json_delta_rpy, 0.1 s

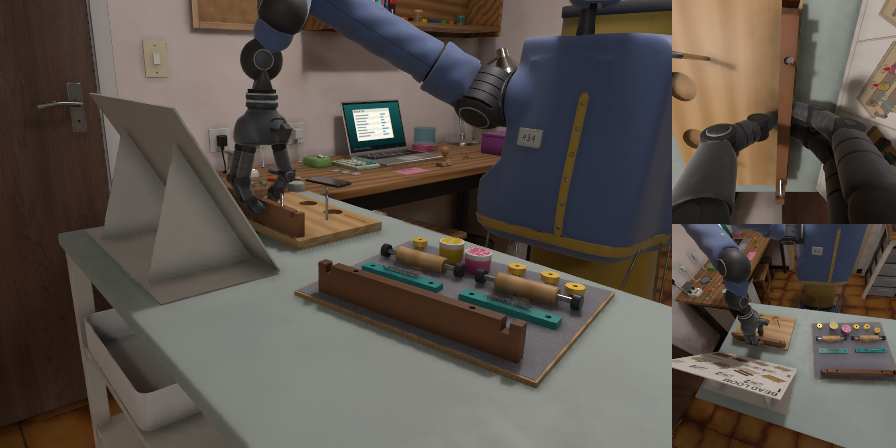R 741 -270 61, 3 0 -100, 100 -5 3, 12, tips 0 -17 176, 15 17 178, -15 17 178. Base. Camera 1281 591 319, -62 -73 -29, -76 64 0

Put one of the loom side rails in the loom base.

{"arm": {"grip": 0.10, "thumb": {"thumb_x": 0.0, "thumb_y": -1.6, "thumb_z": 0.2}, "index": {"index_x": 0.0, "index_y": 1.5, "index_z": 0.2}, "middle": {"middle_x": 0.0, "middle_y": 1.5, "middle_z": 0.2}}}
